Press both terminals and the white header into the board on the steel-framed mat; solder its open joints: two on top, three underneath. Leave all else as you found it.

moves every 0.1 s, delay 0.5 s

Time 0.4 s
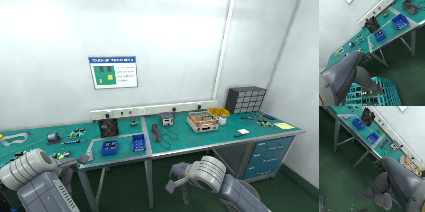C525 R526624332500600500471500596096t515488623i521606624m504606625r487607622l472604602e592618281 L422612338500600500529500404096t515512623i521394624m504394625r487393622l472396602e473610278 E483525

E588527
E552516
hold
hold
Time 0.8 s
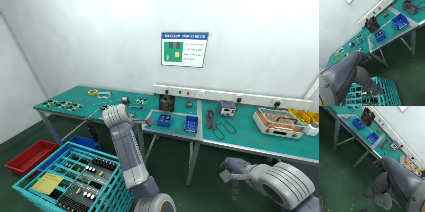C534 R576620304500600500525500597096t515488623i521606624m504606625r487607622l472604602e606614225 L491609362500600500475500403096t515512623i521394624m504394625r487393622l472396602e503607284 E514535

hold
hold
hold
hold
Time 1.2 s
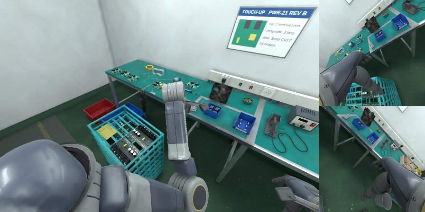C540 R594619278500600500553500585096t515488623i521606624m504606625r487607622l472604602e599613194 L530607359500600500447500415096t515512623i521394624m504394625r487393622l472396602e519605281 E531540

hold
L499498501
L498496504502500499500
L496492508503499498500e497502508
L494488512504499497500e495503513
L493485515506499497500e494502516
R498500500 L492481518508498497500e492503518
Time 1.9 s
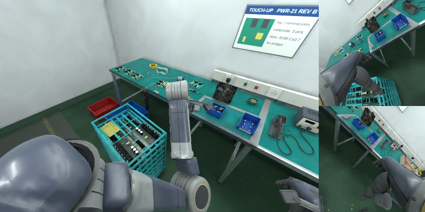C540 R595619277500600500554500584096t515488623i521606624m504606625r487607622l472604602e599612194 L532607359500600500446500416096t515512623i521394624m504394625r487393622l472396602e519605281 E532540

L490478521509498496500e490503522
L488476522509499496500e488503525
L486474523510499496500e485503527
L485472523511499497500e481504528
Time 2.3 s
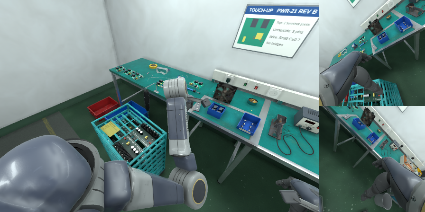C540 R595619277500600500554500584096t515488623i521606624m504606625r487607622l472604602e599613194 L530602364503600506447507415096t515512623i521394624m504394625r487393622l472396602e518605286 E532540

L484471522512499497500e477504529
L482472521512500498500e474505530
L481474520512501499500e471505529
L482476518511501500500e467504528
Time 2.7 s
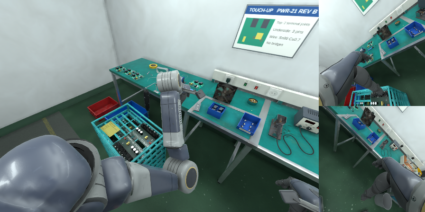C540 R594619277500600500554500584096t515488623i521606624m504606625r487607622l472604602e599613194 L526591375508598520450522416096t515512623i521394624m504394625r487393622l472396602e512606297 E532540

L482479515510502501500e464504526
L481484513509502502500e461505524
L481489511508502502500e458505520
L482495508506503503500e456504517
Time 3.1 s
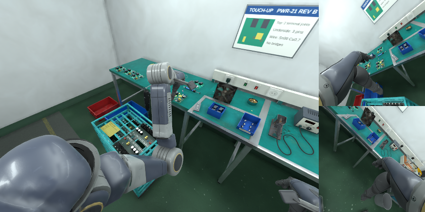C540 R594619277500600500554500584096t515488623i521606624m504606625r487607622l472604602e599613193 L519579385511592538451538422096t515512623i521394624m504394625r487393622l472396602e502608310 E532540

L482500506504504503500e454504513
L482506505502504504500e454503509
L482511503500504504500e454502505
L482516501498503503500e455503501
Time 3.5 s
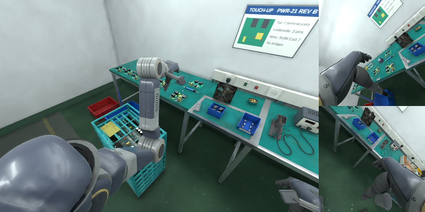C540 R594619277500600500554500584096t515488623i521606624m504606625r487607622l472604602e599613193 L512572392509586550448547429096t515512623i521394624m504394625r487393622l472396602e485609321 E532540

L481521499496503503500e456502498
L481524498495503503500e458502495
L481525496494503503500e461501492
L481526494492502502500e464501490
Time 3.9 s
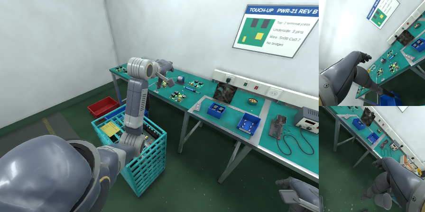C540 R594619277500600500554500584096t515488623i521606624m504606625r487607622l472604602e599613193 L504574394507585552441546434096t515512623i521394624m504394625r487393622l472396602e465611325 E532540

L482527492492502500500e467501488
L483527491492501500500e470501487
L484525491492501500500e474500487
L485522490492501499500e478499487
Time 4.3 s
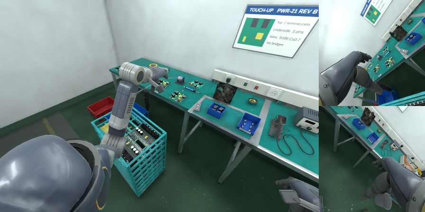C540 R595619277500600500554500584096t515488623i521606624m504606625r487607622l472604602e599612193 L497583394505588547436539433096t515512623i521394624m504394625r487393622l472396602e450612324 E532540

L487520490492500499500e481500488
L489517491493500499500e485500490
L491514492494500499500e487500491
L493511493496500499500e490499493
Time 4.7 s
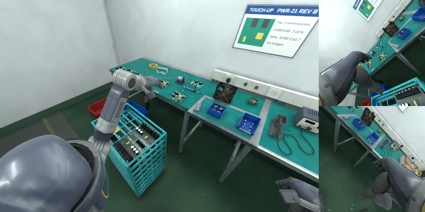C540 R595619277500600500554500584096t515488623i521606624m504606625r487607622l472604602e600613193 L489596390505594534434529431096t515512623i521394624m504394625r487393622l472396602e433612317 E532540

L495508495497500499500e493500495
L497504496e497500497
L499501498499500500500
hold
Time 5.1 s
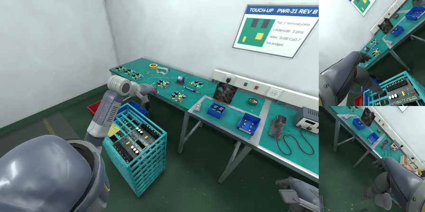C540 R595619277500600500554500584096t515488623i521606624m504606625r487607622l472604602e599613193 L484605386507597524434523428096t515512623i521394624m504394625r487393622l472396602e426613312 E532540

hold
hold
hold
L499498498
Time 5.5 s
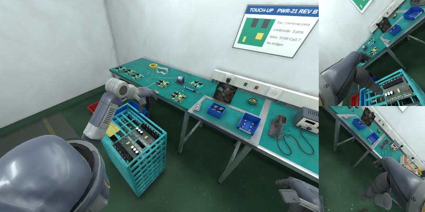C540 R595619277500600500554500584096t515488623i521606624m504606625r487607622l472604602e600613194 L483607385507597521435521427096t515512623i521394624m504394625r487393622l472396602e424613310 E532540

hold
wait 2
B501500500
B505500499
B510501499
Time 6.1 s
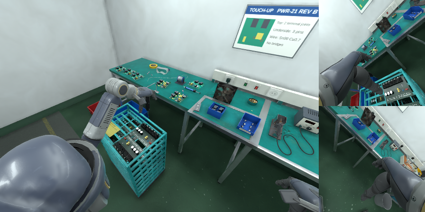C540 R595619277500600500554500584096t515488623i521606624m504606625r487607622l472604602e599613193 L483607385507597521435521427096t515512623i521394624m504394625r487393622l472396602e424613311 E532540

B516502498
B522502497
B528503496
B533503496
B538504495
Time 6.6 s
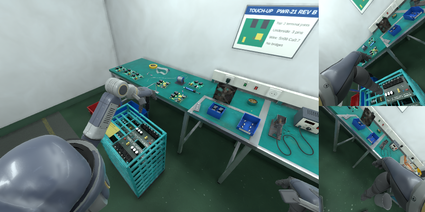C540 R595619277500600500554500584096t515488623i521606624m504606625r487607622l472604602e600613194 L483607385507597521435521427096t515512623i521394624m504394625r487393622l472396602e424613312 E532540

B542504494
B546504493
B550505493
B553505493
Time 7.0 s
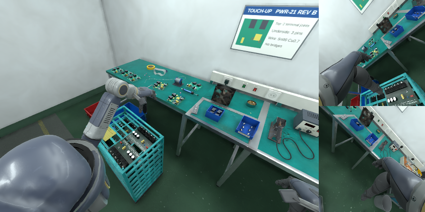C540 R595619277500600500554500584096t515488623i521606624m504606625r487607622l472604602e600613194 L483607385507597521435521427096t515512623i521394624m504394625r487393622l472396602e424613311 E532540

B556505493
B559505492
B561506492
B562506492
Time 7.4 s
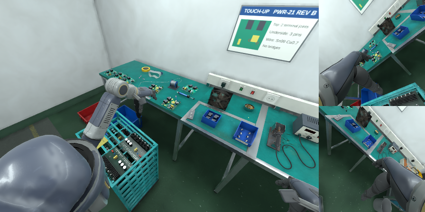C540 R595619277500600500554500584096t515488623i521606624m504606625r487607622l472604602e600613194 L483607385507597521435521427096t515512623i521394624m504394625r487393622l472396602e424613311 E532540

B563506491
B563506491
B563506491
B563506492
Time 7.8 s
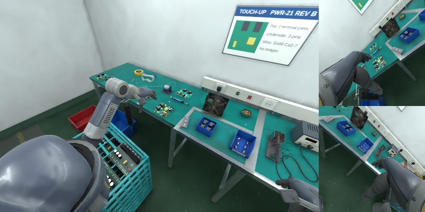C540 R595619277500600500554500584096t515488623i521606624m504606625r487607622l472604602e600613194 L483607385507597521435521427096t515512623i521394624m504394625r487393622l472396602e424613311 E532540

B562506492
B560506492
B558505492
B555505492
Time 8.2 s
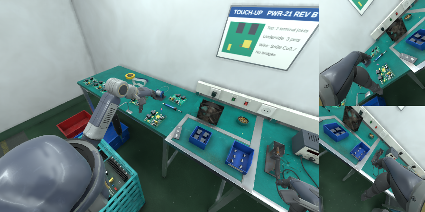C540 R595619277500600500554500584096t515488623i521606624m504606625r487607622l472604602e600613193 L483607385507597521435521427096t515512623i521394624m504394625r487393622l472396602e424613311 E532540

B552505493
B548505494
B544504494
B540503494
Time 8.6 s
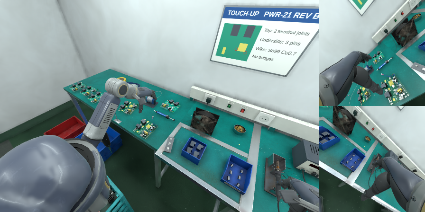C540 R595619277500600500554500584096t515488623i521606624m504606625r487607622l472604602e599613193 L483607384507598521435520427096t515512623i521394624m504394625r487393622l472396602e424613310 E532540

B535503495
B530503496
B525503497
B520502498
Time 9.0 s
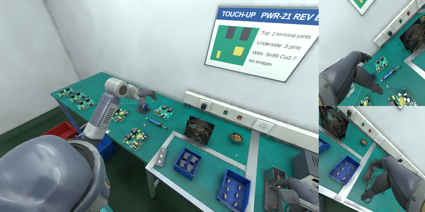C540 R594619277500600500554500584096t515488623i521606624m504606625r487607622l472604602e599613193 L483607384507598521435520427096t515512623i521394624m504394625r487393622l472396602e423613310 E532540

B514501498
B508501499
hold
hold
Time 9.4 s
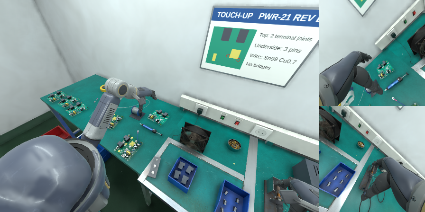C540 R594619277500600500554500584096t515488623i521606624m504606625r487607622l472604602e599613193 L482607384507598521435520427096t515512623i521394624m504394625r487393622l472396602e423613310 E532540

hold
hold
hold
E496502
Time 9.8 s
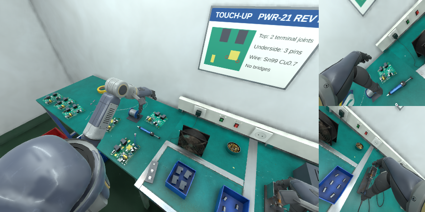C540 R594619277500600500554500584096t515488623i521606624m504606625r487607622l472604602e599613193 L482607384507598521435520427096t515512623i521394624m504394625r487393622l472396602e423613310 E532540

E477514
E449532
E426547
E421551
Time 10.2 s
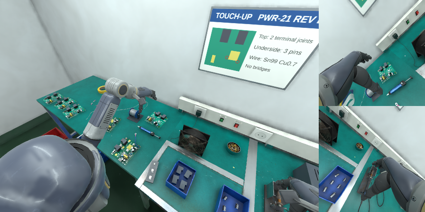C540 R595619277500600500554500584096t515488623i521606624m504606625r487607622l472604602e600613194 L483607385507597521435521427096t515512623i521394624m504394625r487393622l472396602e424613311 E532540

E439539
hold
hold
hold
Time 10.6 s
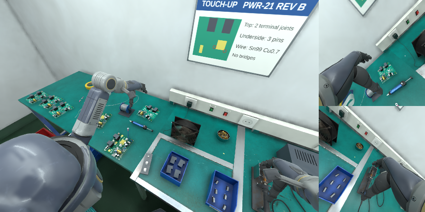C546 R585617294500600500539500592096t515488623i521606624m504606625r487607622l472604602e604611213 L457605381504597522448521417096t515512623i521394624m504394625r487393622l472396602e411611298 E522546

hold
hold
hold
hold
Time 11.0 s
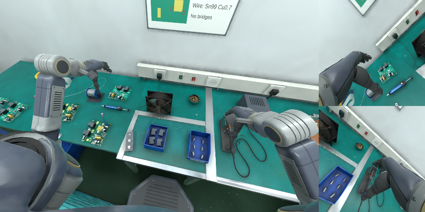C553 R571614313500600500519500598096t515488623i521606624m504606625r487607622l472604602e606608237 L427603371499597522466521408096t515512623i521394624m504394625r487393622l472396602e399608281 E510554

Rt500499499i500502499
Rt500492497i500509496m500505498r500502499
Rt500484492i500516491m500514492r500510495l499505497
Rt500480487i500521485m500520486r500517489l499510493
Rt499484487i500518485m500514488r500518487l498517486
Rt498491491i500510490m500511491r500511491l499513488
Rt500496495i500505495m500506495r500508493
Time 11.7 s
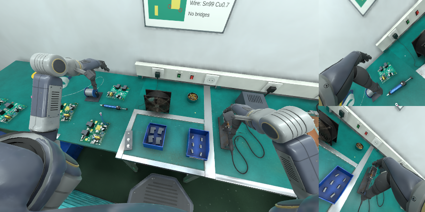C554 R570614313500600500518500598096t515486622i521606624m504607625r487607621l472604602e606608238 L426603371499597522467521408096t515512623i521394624m504394625r487393622l472396602e399608280 E510554

Rl500505494
Rl499504495
hold
Li501500500r500511501l500502501
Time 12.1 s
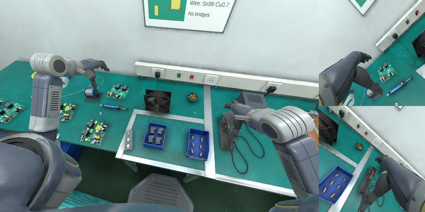C554 R570614313500600500518500598096t514465608i521628608m504627611r487626609l470619590e606608238 L426603371499597522467521408096t515512623i521394624m504394625r487393622l472396602e399608280 E510554

Li502500500m501500500r500542494l502524507
Li502500500m502500500r502563467l506554496
Lr503550448l507561468
Ll505538455
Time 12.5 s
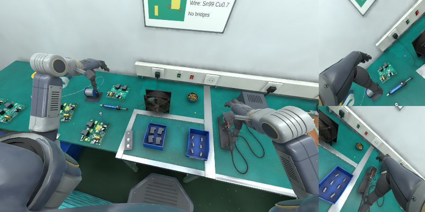C554 R570614313500600500518500598096t515464606i521630607m504631608r487631605l470624585e606608238 L426603371499597522467521408096t515512623i521394624m504394625r487393622l472396602e399608280 E510554

Ll501511465
Ll500500486
Lt500499500i501502501m500501500r500499495l500499494
R497500499500498500500 L501504503t500491501i500512501m500509500
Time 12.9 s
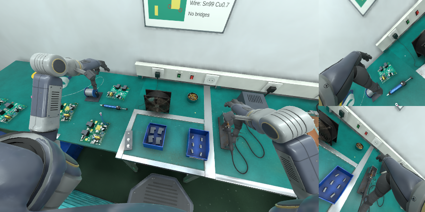C554 R570614313500600500518500598096t515464606i521630607m504631608r487631605l469624584e606608238 L426603371499597522467521408096t515512623i523394624m506394625r489457590l477451597e399608280 E510554

R491502498500494500500 L503512509499499501500t500489501i500514501m500512500
R484504498500490500500 L505522518499499502500t500486501i500511500m500512500r500500499
R478505498500486500500 L507531526499499502500t500488500i500510499m500512500
R474506498500484500500 L508537530498498502500t500487500i500511500m500512500
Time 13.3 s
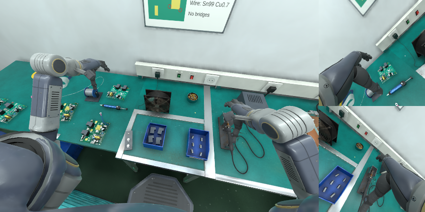C554 R570614313500600500518500598096t515464606i521630607m504631608r487631605l469624584e606608238 L426603371499597522467521408096t515512623i523395624m506394625r490460569l478462562e399608280 E510554

R473507498500483500500 L509538532498497503500t500494500i500505500m500512500
R473507497501482500500 L509539533499498503500t500495500i500505500m500505500
R473506497501482501500e500499505 L509539533499498503500t500496500m500504500e510496518
R473506497500483501500 L509539533499498503500t500496500
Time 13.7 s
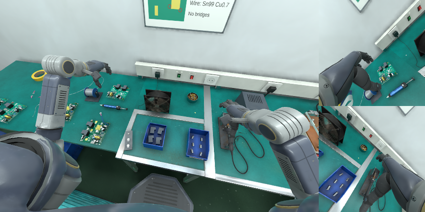C554 R564616313500600500504500600096t515464606i521630607m504631608r487631605l469624584e605609239 L428612379497598520467518407071t515497624i523411625m506409625r490460566l478461560e402610283 E510554

R473507498500483500500 L509538533499498503500t500489499i500505500m500507499r500500499l500499499
R473507498500482500500 L508536530499498503500t500499500i500501500m500501500r500501500
R473506497500482500500 L507531526499498503500
R473506498500483501500 L505524521500498502500l501500500
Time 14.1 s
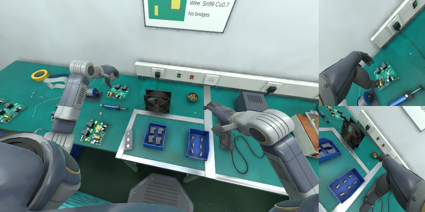C554 R552619312500600500477500597096t515464606i521630607m504631608r487631605l469624584e605610240 L432630393492598517470513406054t515488624i523419625m506419625r490460566l478461560e407609290 E510554

R472507498500483501500 L504517515500499501500
R471508499501483500500 L502512509500499501500r500499500
R470510500501483500500 L501510504
R469512501500482500500e495497523 L500506501
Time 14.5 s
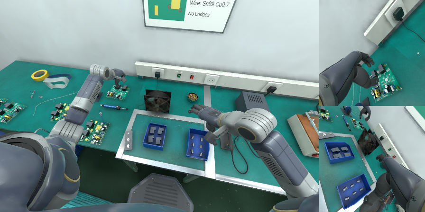C554 R540622312501600500452501588096t515464606i521630607m504631608r487631605l469624584e604609245 L435646406487598513472509404047t515484624i523422625m506422625r490460566l478461559e413606300 E510554

R468513502500482501500e493496525 L500502499
R467514504500483501500 L501500499
R466516505500483500500
R466516506501483500500
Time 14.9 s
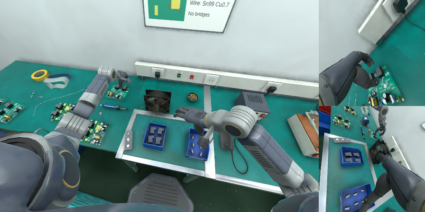C554 R527626312501600500431500572096t515464606i521630607m504631608r487631605l469624584e602609254 L436652411485598513473508404049t515486624i523421625m506421625r490460566l479461559e417605304 E510554

R466516506501483501500
R468515505500484501500
R471514504500485501500
R477512503501488501500
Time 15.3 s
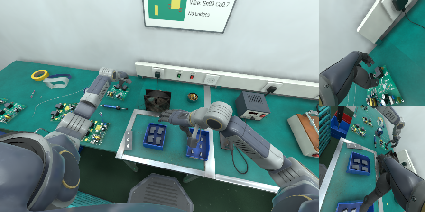C554 R512633314501600499414501551096t515464606i521630607m504631608r487631605l469624584e598608266 L436653411485598513473509404049t515486624i523421625m506421625r490460566l479461559e417605304 E510554

R482509502501491500500
R489508501500494500500
R495509500e497499503
R499507499
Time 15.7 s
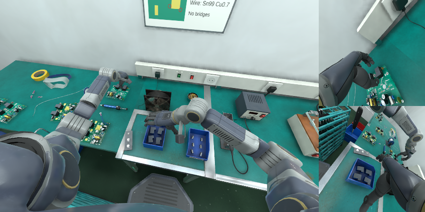C554 R498639317500600500404500528096t515464606i521630607m504631608r487631605l469624584e590607277 L436653411485598513473509404049t515486624i523421625m506421625r490460566l479461559e418605304 E510554

R501503499
hold
hold
hold
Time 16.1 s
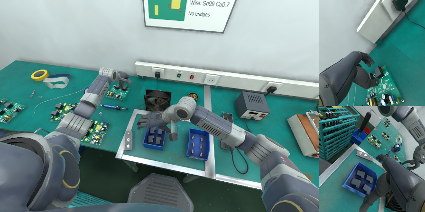C554 R493644318500600500402500519096t515464606i521630607m504631608r487631605l469625584e586606281 L436653411486598513473509404049t515486624i523421625m506421625r490460566l479461559e418605304 E510554

hold
R501499498
hold
R501499498
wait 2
R500508500t500504505i500494505m500495505r500495505l502495506
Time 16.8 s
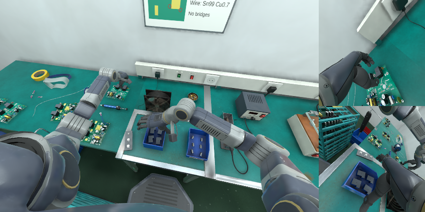C554 R493645318500600500402500519096t515464606i521630607m504631608r487631605l469624584e586606280 L436653411486598513473509404049t515486624i523421625m506421625r490460566l479461559e418605304 E510554

R500517501t500512510i500487510m500488510r500488510l502489511
R501521502i500487510m500488510r500487510l502490510
R501519502t500510506i500495504m500494504r500494504l501496504
R501516500t500504503r500496502l500498502
R500512499t500497498i500499501m500499500r500498501l500499501
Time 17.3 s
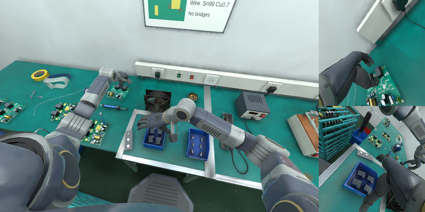C554 R493645318500600500402500519096t515464606i521630607m504631608r487631605l469624584e586606280 L436653411486598513473509404049t515486624i523421625m506421625r490460566l479461559e418605304 E510554

R500506499t500494496i500497502m500497502
R500502499500499500500t500499499
Rt500503502
R501499499i500495503m500495503r500496503l500496503
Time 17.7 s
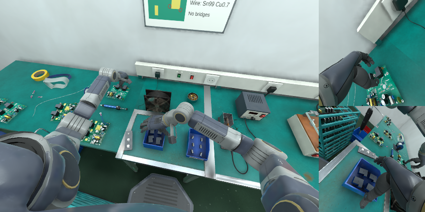C554 R493654319500600500402500519096t515477616i521618617m504619618r487618615l472615594e585610277 L436653411486598513473509404049t515486624i523421625m506421625r490460566l479461559e418605304 E510554

Rt500504502i500495503l500495504
Rt500505503i500495503m500495503r500496503
Ri500495503m500496503r500495503l500496503
Rt500504502i500495503m500496503r500494503l500493505
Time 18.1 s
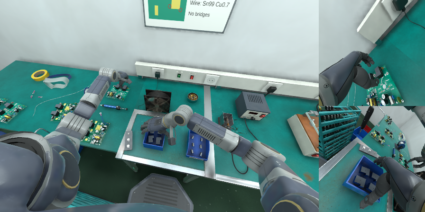C554 R493656319500600500402500518096t515474615i521616618m504616619r487616616l472614596e585610277 L436653411486598513473509404049t515486624i523421625m506421625r490460566l479461559e418605304 E510554

Rt500503502i500498501m500495502r500494502
Rt500505503i500499500m500494501r500494501
Rt500505503m500495501r500495500
Rt500503501m500494500r500495500
